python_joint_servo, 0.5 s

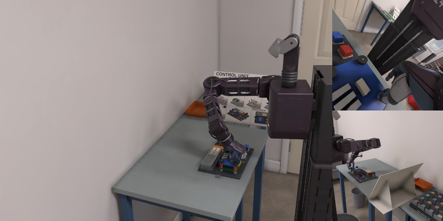R joints 89 13 -114 115 118 -64 -92, 250 20 64, 1 0 -100, -100 1 -1, 21, tips 12 15 105, 13 60 105, 6 36 63, -8 34 55, -18 33 50. Torso joints 650. Base. Camera 287 1503 992, 17 -90 -41, -98 -17 -5
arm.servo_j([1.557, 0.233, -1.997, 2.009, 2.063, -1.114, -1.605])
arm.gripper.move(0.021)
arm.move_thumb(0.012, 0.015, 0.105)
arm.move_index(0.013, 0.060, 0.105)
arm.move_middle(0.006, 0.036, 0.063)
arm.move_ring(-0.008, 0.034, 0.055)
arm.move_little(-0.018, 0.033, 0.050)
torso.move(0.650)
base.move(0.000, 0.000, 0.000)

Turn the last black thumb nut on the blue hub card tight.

arm.servo_j([1.545, 0.183, -1.971, 1.856, 2.118, -1.183, -1.691])
arm.gripper.move(0.017)
arm.move_thumb(0.013, 0.018, 0.104)
arm.move_middle(0.005, 0.036, 0.062)
torso.move(0.651)
